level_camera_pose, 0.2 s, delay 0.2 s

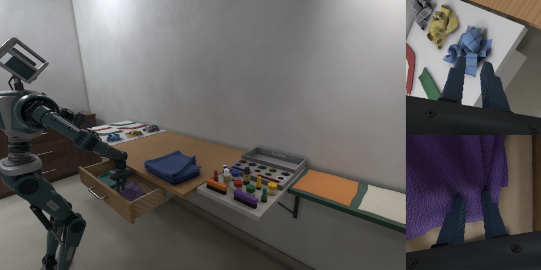R -514 684 1155, -9 99 -10, -66 -14 -74, 21. L -915 410 1675, 67 58 47, -19 74 -64, 20. Base. Camera 1403, 0 29 96, 100 1 0
R372671539491599490434486426021 L271603669567558547481574436020 B500500500

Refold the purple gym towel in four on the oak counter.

R373671540496600495434494426028 L271602669
